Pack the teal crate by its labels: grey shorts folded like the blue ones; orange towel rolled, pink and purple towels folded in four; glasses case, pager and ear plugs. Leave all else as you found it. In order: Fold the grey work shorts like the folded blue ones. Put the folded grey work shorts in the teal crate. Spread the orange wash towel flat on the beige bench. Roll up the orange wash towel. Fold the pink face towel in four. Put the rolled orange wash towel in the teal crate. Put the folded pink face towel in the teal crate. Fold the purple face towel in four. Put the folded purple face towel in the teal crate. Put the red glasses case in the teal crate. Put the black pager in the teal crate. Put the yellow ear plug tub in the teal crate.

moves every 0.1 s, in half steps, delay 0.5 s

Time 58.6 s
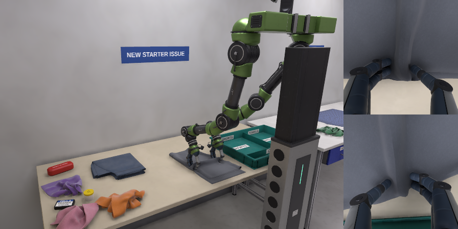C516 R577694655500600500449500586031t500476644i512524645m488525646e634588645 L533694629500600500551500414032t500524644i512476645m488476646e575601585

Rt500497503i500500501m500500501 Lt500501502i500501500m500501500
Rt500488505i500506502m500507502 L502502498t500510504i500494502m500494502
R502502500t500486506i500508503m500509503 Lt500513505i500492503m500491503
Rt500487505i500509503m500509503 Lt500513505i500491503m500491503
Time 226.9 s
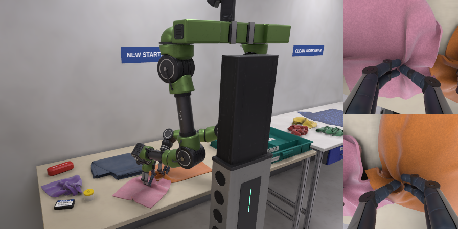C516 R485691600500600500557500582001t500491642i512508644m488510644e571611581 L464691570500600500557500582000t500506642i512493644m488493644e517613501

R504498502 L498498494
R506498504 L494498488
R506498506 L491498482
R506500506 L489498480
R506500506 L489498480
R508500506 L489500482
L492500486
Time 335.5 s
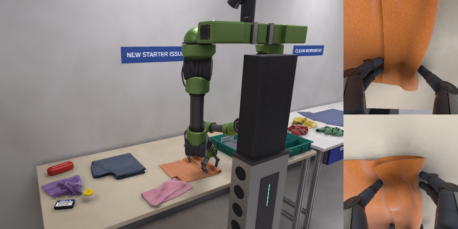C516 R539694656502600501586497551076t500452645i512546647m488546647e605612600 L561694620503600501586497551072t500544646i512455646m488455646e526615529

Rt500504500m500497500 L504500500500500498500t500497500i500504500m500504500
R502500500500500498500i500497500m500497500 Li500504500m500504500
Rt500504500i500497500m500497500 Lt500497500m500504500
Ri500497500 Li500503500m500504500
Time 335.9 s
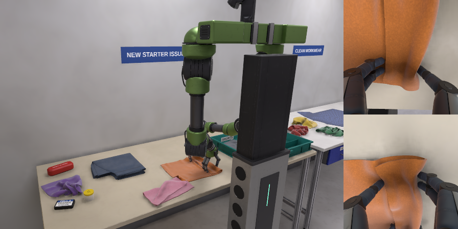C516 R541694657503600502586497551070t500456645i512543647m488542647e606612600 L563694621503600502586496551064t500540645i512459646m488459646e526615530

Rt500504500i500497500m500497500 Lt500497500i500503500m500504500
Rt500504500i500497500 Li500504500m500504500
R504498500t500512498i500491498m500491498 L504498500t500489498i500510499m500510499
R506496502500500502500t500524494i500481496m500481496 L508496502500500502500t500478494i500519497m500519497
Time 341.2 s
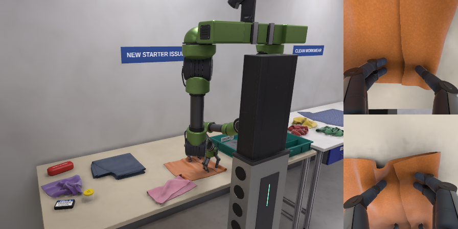C516 R540694657506600504586493551064t500458645i512540646m488537646e605612600 L563694621505600503586495550066t500543645i512459646m488460646e526615530

Rt500504502i500493502m500495502 Lt500490501i500509502m500509502
Rt500524502i500481502m500481502 Lt500480500i500521502m500522502
Rt500539499i500472500m500470500 Lt500469496i500531500m500531500
Rt500542495i500470498m500468498 Lt500472495i500528498m500528498
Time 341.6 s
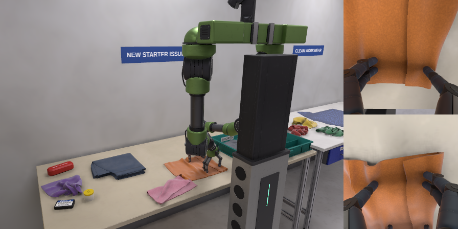C516 R542694658505600503586494551104t500438643i512560645m488559645e606612600 L565694622504600502586495550099t500556644i512441645m488440645e527615532

Rt500532493i500474496m500473496 Lt500481495i500521497m500521497
Rt500519495i500480496m500480496 Lt500492499i500513499m500513499
Rt500507499i500488498m500488498 Lt500498501
Rt500499503i500495501m500495501 Lt500501503i500503501m500503501
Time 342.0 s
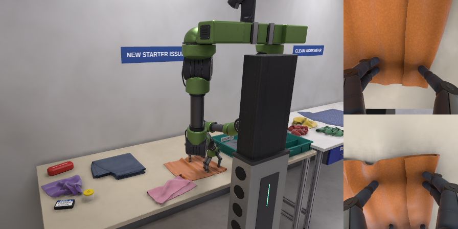C516 R542694658505600503586494551070t500457645i512544647m488544647e606612600 L565694622504600502586495550061t500535645i512457647m488457647e527615532

Rt500498503 Li500502501m500502501
Rt500498502i500499501m500499501 Lt500501502i500501501
Ri500499501
Rt500499501i500500501m500500501 Lt500501501
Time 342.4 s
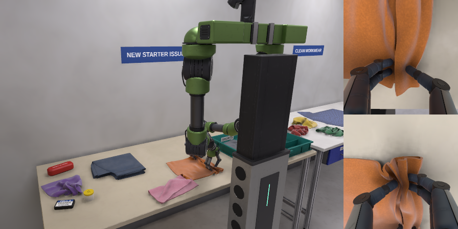C516 R542694658505600503586494551016t500486640i512520643m488519643e606612600 L565694622504600502586495550025t500518641i512477645m488476645e527615532

Rt500498502m500501501
Ri500501501
Rt500499501 Lm500500501
Lt500501500
hold
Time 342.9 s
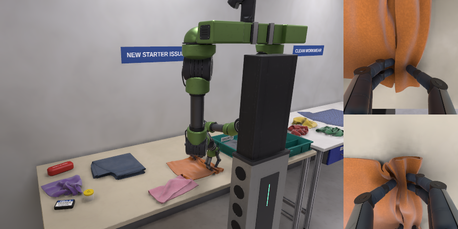C516 R542694658505600503586494551019t500482643i512519645m488518645e606612600 L565694622504600502586495550025t500520644i512479646m488478646e527615532

Lt500501501i500500501
L502502500
R504502500504500494500t500499500i500501500m500502500 L504502502502500498500t500502501i500499501
R508502502508500486500t500497500i500503500m500503500 L508502504502500496500t500504501i500498500m500499500
R512502504506500488500t500490501i500511501m500511501 L512502504t500510501i500492500m500493500
R516502507502500496500t500496500i500505501m500505501 L514500506t500505501i500497500m500498500
R518502509498500502500t500488500i500512500m500513500 L516500509t500512500i500489500m500490500
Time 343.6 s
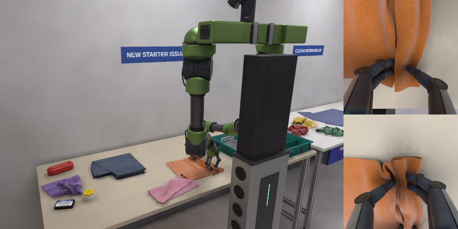C516 R542694658505600503586494551022t500480645i512519646m488518646e606612600 L565694622505600502586495550025t500521645i512479646m488478647e527615532

R518502509496500506500t500493500i500504500m500504500 L518500509500500502500t500506500i500495500m500496500
R518502509t500485500i500513500m500511500 L518500509t500514499i500486499m500487499
R518502507498500506500t500490500i500504500m500503500 L518502509t500508499i500492499m500493499
R518502507498500504500t500483499i500512500m500511500 L518502509t500515499i500485499m500486499
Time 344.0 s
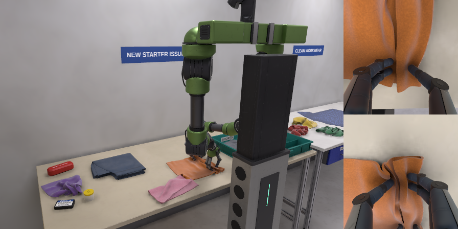C516 R543693658510599506585488551032t500475645i512524646m488524646e605612600 L566694623506600503586493550034t500526646i512475647m488474647e527615532

R518502507498500504500t500489500i500506500m500505500 L518500509500500502500
R518502507t500483499i500515500m500514500 L518500509t500517498i500481499m500483499
R518500509498500502500t500490500i500511500m500510500 L516500509498500502500t500507500i500486500
R518500509t500485498i500518498m500518499 L516500507t500507500i500481498m500482498
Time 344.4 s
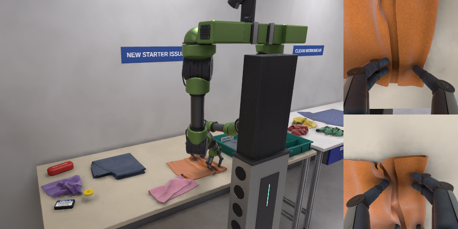C516 R546694660507600504586492551052t500464645i512534647m488533646e606612600 L569694624505600503586494550055t500537645i512465646m488465646e528615534

R516500507t500491499m500514499 L514500506t500500501i500488499m500488499
R512494504t500485498i500519497m500521498 L512492506t500507501i500484498m500483498
R510484504t500492499i500505500m500514498 L510484506t500503501i500499501m500499501
R508470504500500502500t500491499i500504501m500514498 L510470504t500508501i500501502m500500502
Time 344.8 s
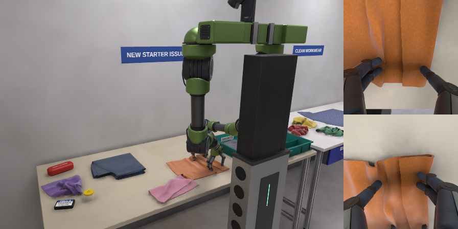C516 R548694661505600503586494551079t500448645i512545647m488543647e607613600 L572694626504600503586495550086t500553644i512449645m488450646e529615536

R508460502t500501502m500501501 L508460502t500505500i500506502m500505502
R506450500i500502502 L506450500t500506500i500501502m500500502
R506446500t500504502i500501501m500495502 L506446500t500504500i500500501m500500501
R504456500 L504456500
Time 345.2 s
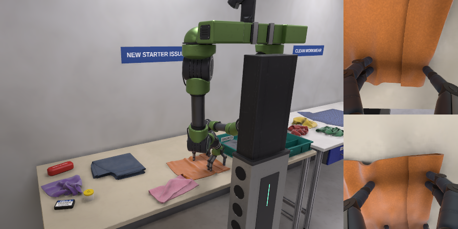C516 R551693663504600503586495551113t500433643i512563645m488563646e608613600 L574693627504600502586496550110t500558645i512431644m488432644e530614539

hold
hold
hold
hold
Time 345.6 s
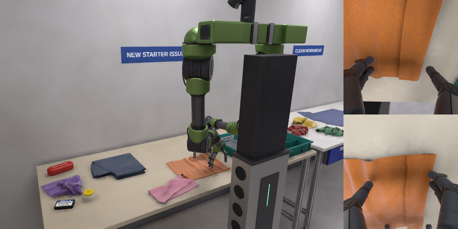C516 R552686664503600503586496551118t500432645i512566647m488567646e610613599 L575686628504600502586496550114t500566646i512434647m488434647e530615538

R510504504498500502500t500505500i500497500m500496500 L506504502500500502500t500497500i500503500m500503500
R520510511t500510500i500491500m500490500 L514510504498500504500t500491500i500509500m500509500
R530516515498500504500t500506502i500497501m500496501 L520516509498500506500t500496501i500503501m500503501
R531518517498500504500t500515502i500488502m500489502 L522518511498500506500t500486502i500510502m500511502
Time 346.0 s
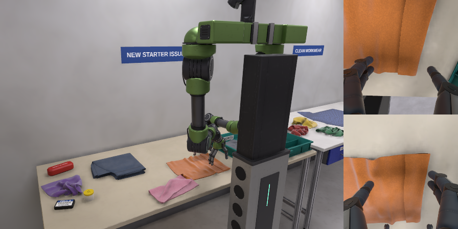C516 R552683664504600502586496551116t500433645i512566647m488566646e610613598 L575683628504600502586496550116t500567646i512434647m488434647e530615538

R533518517498500504500t500505500i500494500m500494500 L520518511498500506500t500495500i500506500m500506500
R533518517498500504500t500508499i500491499m500491499 L520518511498500504500t500492499i500509499m500509499
R533518517498500504500t500508499i500492499m500492499 L520518509496500504500t500494499i500508499m500508499
R531516517498500504500t500501500i500500499m500500499 L518518509498500504500t500491499i500509499m500509499
R522512513t500512499i500492500m500491500 L514512504498500504500t500492500m500507500
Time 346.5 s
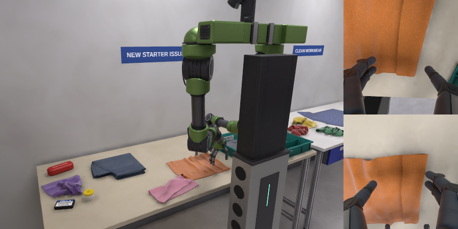C516 R555685666502600501586498551102t500440646i512560647m488560647e610613599 L577685629502600501586498550104t500561646i512440647m488440647e532614541

R512506506t500503500i500497500m500497500 Lt500499500i500502500m500502500
Ri500495500m500496500 Lt500494499i500505500m500505500
Rt500498500m500499500 Lt500500499i500501500m500501500
hold
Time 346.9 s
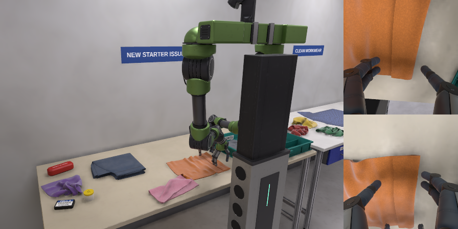C516 R561688669500600500586500551080t500452646i512549647m488549647e611613601 L581688631499600499586501550082t500550646i512451647m488451647e534613546

Lt500502500
Lm500499500
hold
L498500498
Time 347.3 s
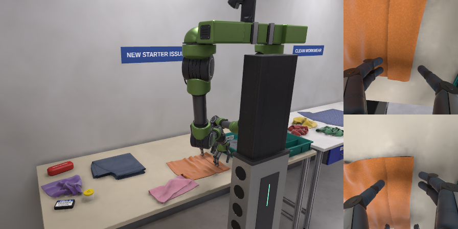C516 R563689670499600499586502551072t500456646i512545647m488545647e611613602 L582689632497600498586503550070t500544645i512456647m488457647e535612547

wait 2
R500512496 L498512498
R498524496500500502500t500501500 L500524498
R500530498m500499500 L500530498
R500528498t500503500i500496500m500496500 L500528498500500502500t500497500i500503500m500503500
R498520498498500502500t500508500i500494500m500494500 L498520498t500492500i500505500m500505500
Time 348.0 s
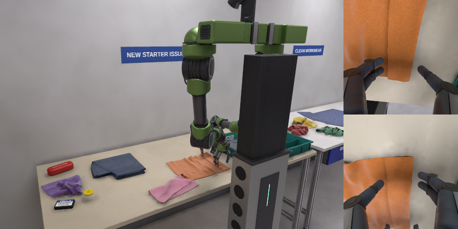C516 R563689670499600499586501551072t500455646i512544647m488545647e611613602 L582689632497600498586503550072t500545645i512456646m488456647e535612547

R496510496t500503500i500497500m500497500 L496510496500500502500t500497500i500503500m500503500
R492500494502500498500t500504500i500497500m500496500 L494500494502500498500t500495500i500504500m500504500
R490498492506500492500t500514498i500488499m500489499 L490498492504500494500t500484498i500513499m500513499
R488496490511500484500t500525494i500480497m500480497 L488494492508500486500t500471493i500523496m500523496
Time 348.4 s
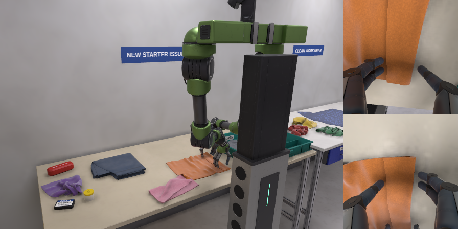C516 R563694670498600499586502551070t500456646i512543647m488543647e611612603 L582693632497600498586503550071t500545645i512457646m488457647e535612548

R488492492515500476500t500536487i500471493m500471493 L488492492513500478500t500465487i500530492m500530492
R488490490517500471500t500527490i500476494m500476494 L488490492517500471500t500475491i500523494m500523494
R488488492519500469500t500513495i500486496m500486496 L488490492519500469500t500489496i500513497m500513497
R490490492517500471500t500499502i500497500m500497500 L490492492517500471500t500501502i500502501m500501501
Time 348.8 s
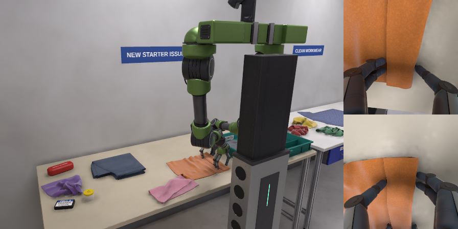C516 R562694670499600499586501551057t500464645i512538647m488537646e611612603 L581694632497600498586503550056t500536645i512463646m488463646e535612548

R492490494515500476500t500490506i500505503m500505503 L492492492515498476500t500510505i500494503m500493503
R492492496513500478500t500477507i500515503m500515503 L492494494513498478500t500522507i500483504m500482504
R494494496513500480500t500483506i500510503m500510503 L494494494513500480500t500517506i500488504m500488504
R492494496513500480500t500486503i500510501m500510501 L494494496511500480500t500514503i500489502m500489502
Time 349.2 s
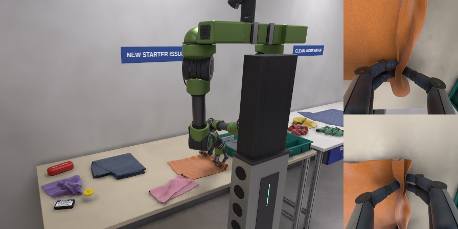C516 R561694669511599506585487551008t500491637i512516642m488516643e610613601 L580693631509599505586490550005t500508637i512486641m488487641e532614543

R494494494513500480500t500494501i500504500m500504500 L494494496511500480500t500505501i500496501m500496501
R492496494513500480500t500495501i500502500m500502500 L492496494513500480500t500502500i500498500
R492498492513500480500m500499500 L490496492513500480500t500499500i500501500m500501500
R488496490511500484500m500499500 L488494492m500501500
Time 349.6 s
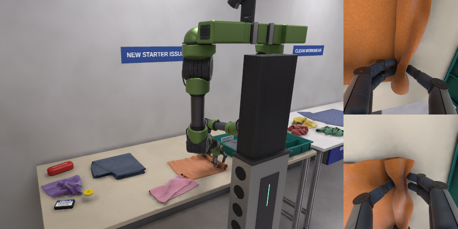C516 R560692668525596514582471549031t500476644i512524646m488525646e608613600 L579692630523597513583474549030t500523644i512476645m488477645e529615536

R484492487t500499500 L482492489506500490500
R479492483502500496500i500499500m500499500 L478490485502500498500t500496499i500503499m500503499
R475492481498500502500t500499500 L473490483498500502500t500499500i500499500m500500499
R471492479496500504500 L471492479496500506500i500499500m500499500
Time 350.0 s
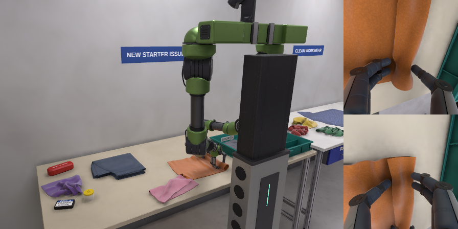C516 R559691668536591522578458546042t500471645i512530646m488530647e605613599 L578691629534592520579460546042t500531646i512471647m488471647e527615532

R467494479496500506500i500501500 L467496477496500506500i500499500m500499500
R465496477496500508500t500504500i500498500m500497500 L465498477496500508500m500500501
R463498477496500510500t500502500m500499500 L463498477496500510500t500499500m500499500
R463498477494500512500t500505499i500495499m500496499 L463498477494500512500t500496499i500503500m500502500
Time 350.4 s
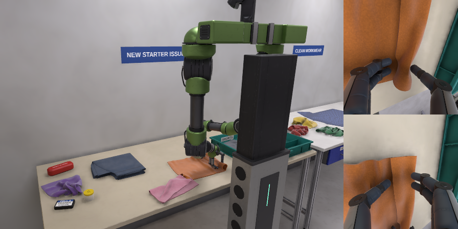C516 R555690666540589524576454545042t500470645i512529646m488529647e604612599 L574690628537590522578457545038t500528645i512473646m488473646e526616529

R463498477494500514500t500499500i500499500m500501500 L463500477492500514500t500492498i500506499m500505499
R463498477492500514500m500501500 L463500477491500516500t500490498i500507499m500507499
R465498477489500516500t500496501i500503501m500503501 L465498477489500518500t500505501i500497501m500497501
R465490477487500522500 L467490477487500522500i500494501m500495501
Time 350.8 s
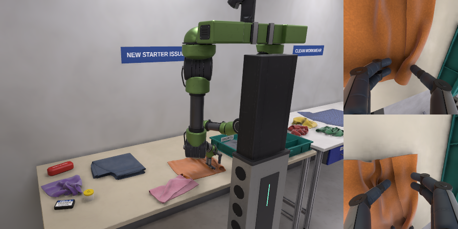C516 R550690662536591521578458546039t500472645i512528646m488527646e603612599 L569690624534592519580461546040t500529646i512472646m488472646e525616525

R469482479487500524500t500496500i500504500m500503500 L469482479487500524500t500508502i500495501m500495501
R477472483487500522500m500503500 L475474483489498520500t500505500i500495500m500496500
R482468487489500516500t500497500i500504500m500504500 L480468487492498514500t500504500i500496500m500496500
R486466490492500512500t500498500 L484466489494500510500t500504500i500496500m500496500
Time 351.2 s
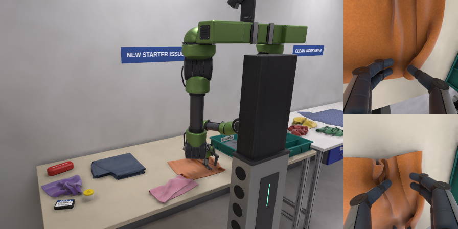C516 R544690659531593518580464548038t500472645i512527646m488527646e602612599 L563690621527595516582469548027t500521644i512477646m488477646e525616523

R488468492494500510500 L488468492496500508500i500497500
R492478494t500499500 L492478492496500506500
hold
R500494496
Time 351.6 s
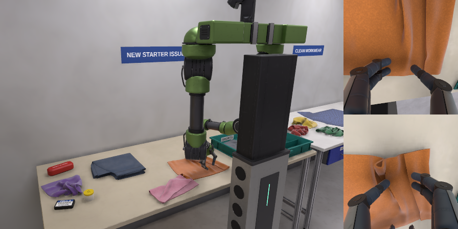C516 R539686656518598511584479550046t500468645i512531646m488531647e603612598 L558686618515598509585482550044t500531646i512470647m488470647e525615520

hold
L500498500
hold
R506504502t500505500i500495500m500495500 L508500504t500496499i500502499m500502499
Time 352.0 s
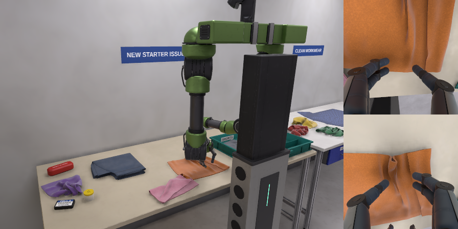C516 R537682655514599508585483550049t500466645i512532647m488533647e604612598 L556682617512599507585486550049t500534646i512467647m488468647e525615519

R514510508502500496500 L522502511500500502500t500486497i500510498m500510498
R524518515504500494500t500511500i500489500m500489500 L535504517498500504500t500495500i500505500m500505500
R527520519506500492500t500508498i500493498m500493498 L543506523t500496501i500504501m500504501
R531522521506500492500t500502500i500497500m500497500 L545506525498500504500t500498501i500503501m500503501
R531522521506500492500t500504500i500496500m500495500 L545506525498500504500t500496500i500504500m500504500
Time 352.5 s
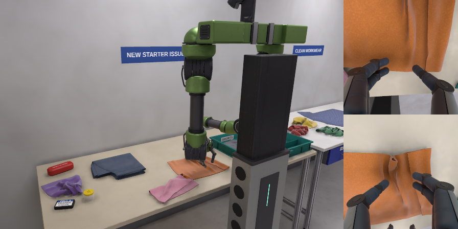C516 R537682655514599508585484550049t500466645i512533647m488533647e604613598 L556682617512599506585487550049t500534646i512467647m488468647e525615519

R525518517504500494500t500508501i500492501m500492501 L539504519498500504500t500496500i500505500m500505500
R516512509t500510497i500492498m500492498 Li500505500m500505500
Rt500501500i500498500m500498500 L512500504t500495499i500504499m500504499
Rt500503499i500497499m500497499 Lt500487495i500509497m500510497
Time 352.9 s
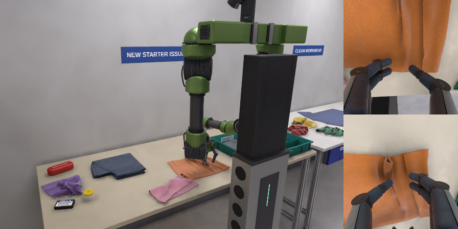C516 R540685657517598510584481550031t500476645i512524646m488524646e604612598 L560683619510599506586488550036t500526645i512473646m488474646e525616523

Rt500514494i500489496m500488496 Lt500497499i500502499m500502499
Rt500500501i500500501m500499500 Lt500504501i500499501m500498501
Rt500509497i500492498m500492498 Lt500507503
R502500498t500495503i500503502m500503502 Lt500501501i500501501m500500501
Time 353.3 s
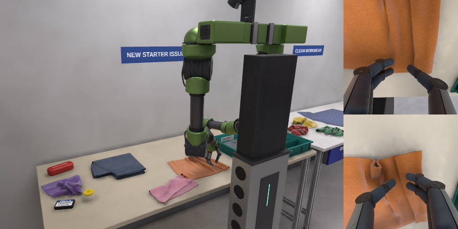C516 R544688660520597512584477550017t500483645i512517646m488517646e604612599 L566684623508600504586491551026t500522645i512478646m488479647e526615529

R502512500t500494503i500504502m500505502 L500504498t500495499i500503499m500504499
R504524500498500504500t500490503i500508502m500509502 L502506498502500498500t500498500i500502500m500503500
R506532500498500506500m500506501 L504510500502500496500t500496499i500503499m500503499
R508530502496502506500t500496500i500504500m500504500 L506510502504500496500t500488495i500510497m500510497
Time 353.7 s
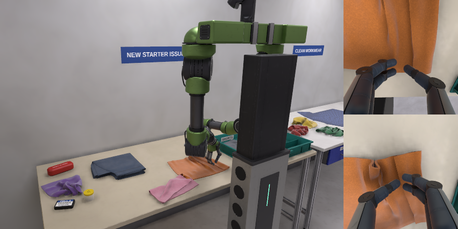C516 R544688660520597512584476550002t500491641i512511644m488510644e604612599 L567684623508600504586491551017t500516644i512483645m488483645e526615529

R514520506496500506500t500498500m500502500 L514510506502500496500t500500501i500500501m500500501
R522510513498500506500t500498500i500502500m500502500 L522508511t500493497i500506498m500506498
R530504515 L530506515t500505503i500497502m500497502
R534504515498500504500t500496501i500502500m500502500 L531506517t500497499i500503499m500504499
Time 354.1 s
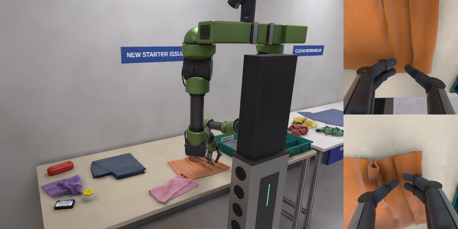C516 R545691660520597512584477550016t500483645i512516646m488516646e604612599 L567685623509600505586490551016t500516645i512483646m488484646e526615529

R535504517t500496501 L529508517t500506503i500496502m500497502
R535504517498500502500t500495501i500503500m500503500 L526514513t500505502m500496501
R535504517498500502500 L520520511
R536504515t500495501i500503500m500503500 L514528506500500502500t500505501i500496501m500495501
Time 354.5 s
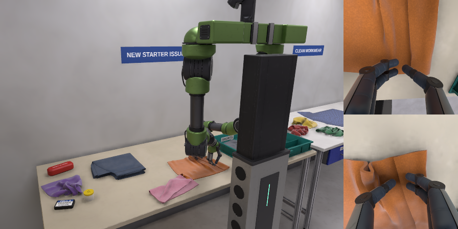C516 R546693661517598510584481550020t500481645i512519646m488518646e604612600 L568686624510599506585488551007t500511643i512488645m488488645e527615530

R536504515 L510532504i500497500m500497500
R536504515498500502500t500494501i500504501m500504501 L508530504498500504500t500504500i500496500m500496500
R530504513t500494500i500503500 L510520504498500504500t500504500i500495500m500495500
R522504509498500504500t500493500i500505500m500505500 L510510504498500504500i500496500m500496500
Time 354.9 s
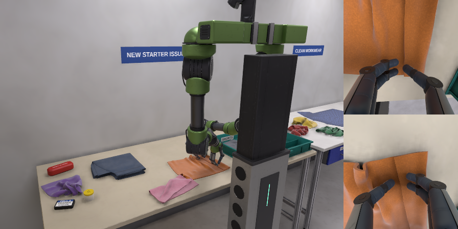C516 R552693665514599509585483550026t500477645i512521646m488521646e607612601 L574688627510599506585488550012t500515645i512486646m488486646e528615535

R516504505498500504500t500494500i500505500m500505500 L512502504t500507500i500494500m500494500
R514504502498500504500t500494501i500506500m500506500 L512500504500500504500t500506500m500496500
R514504502498500502500t500494500i500505500m500505500 L512500504t500511500i500490500m500491500
R514504502498500502500t500493500i500506500m500506500 L510502504498500502500t500508500i500493500m500493500
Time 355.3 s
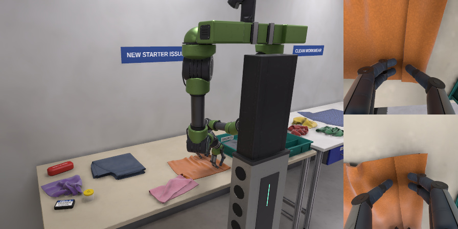C516 R557693668512599508585486550034t500473646i512524647m488524647e608612601 L575693628509599505586490551020t500519646i512482647m488482647e530614538

R512504502498500502500t500494500i500505500m500505500 L510502504t500512500i500488500m500488500
R512504502498500502500t500494500i500506500m500506500 L510500504498500502500i500490500
R512504502498500502500t500495500i500505500m500505500 L512500504t500512499i500486500m500487500
R512502502498500502500t500494500i500506500m500506500 L510500502t500510499i500487500m500488500
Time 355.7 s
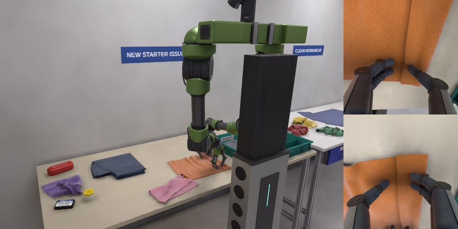C516 R559693669509599506586489550047t500465646i512529647m488529647e609612602 L577694629507600504586492551031t500525645i512477646m488476646e531614540

R512502502t500495500i500505500m500505500 L510500502t500510499i500487500m500487500
R510500500t500494500i500506500m500506500 L510498502t500504500i500487499m500488499
R510492500500500500500m500505500 L508490504t500499501m500491500
R508482500t500495500i500506500m500506500 L508480502500500502500t500501501i500490499m500490499
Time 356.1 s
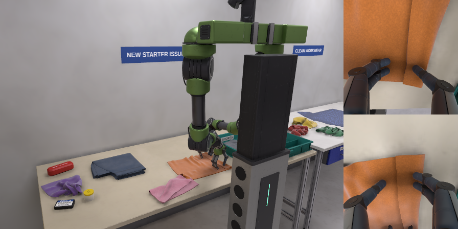C516 R560693670508600505586491550058t500459645i512534647m488534647e609612602 L578694630506600503586493551050t500535645i512468646m488468646e531614542

R506468500498500502500t500495500i500506500m500506500 L506468502i500493500m500494500
R502458498t500498500i500506500m500506500 L504458500t500505500i500500501m500500501
R504452500i500505500m500505500 L504452500i500504501m500504501
R504452500 L504452500i500505501
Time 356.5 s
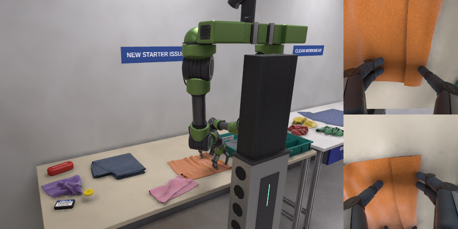C516 R562693671506600504586493550073t500452645i512541647m488541647e610612603 L580694631505600503586494551076t500546645i512453646m488453646e533613543

R504464500 L504464500
hold
Lm500501500
hold
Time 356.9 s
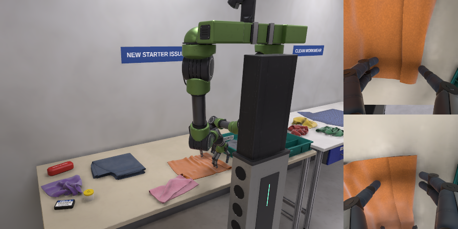C516 R563690671505600503586494550083t500447645i512547647m488547647e611613602 L581690632505600503586495551084t500547645i512446645m488447646e533614543

hold
hold
R496498498 L496500496
R492498496 L492500494 B500497500
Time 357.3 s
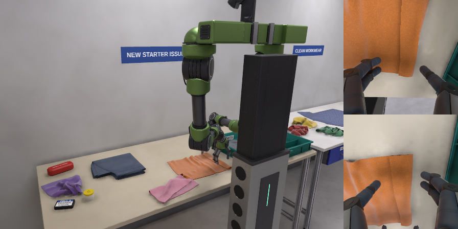C516 R564684671505600503586494551085t500448645i512550647m488550647e611613601 L582683632505600503586495551082t500550645i512451646m488451646e532614542

R488498492 L488500492 B500494500
R486498490 L486500490 B500492500
R482498487 L482498487 B500491500
R477498483 L479498483 B500489500
R473498481 L473498481 B500487500
